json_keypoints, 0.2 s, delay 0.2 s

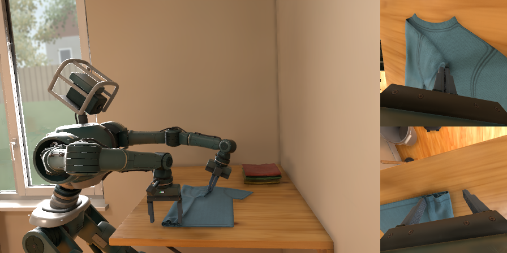R 409 -185 25, 0 0 -100, -100 0 0, 90. L 542 137 29, -42 0 -91, 91 0 -42, 2. Base. Camera 662 -1118 451, -15 98 -11, 99 15 -6
{"right": {"points": [408.9, -184.9, 145.1, 464.3, -185.0, 25.2, 354.2, -184.6, 24.9]}, "left": {"points": [592.0, 136.9, 138.1, 551.6, 136.9, 24.6, 531.7, 136.8, 33.7]}, "base": [0.0, 0.0, 0.000]}

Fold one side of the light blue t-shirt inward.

{"left": {"points": [591.8, 136.1, 138.2, 560.0, 137.1, 20.8, 523.4, 136.8, 37.6]}, "base": [-0.1, 0.1, 0.000]}
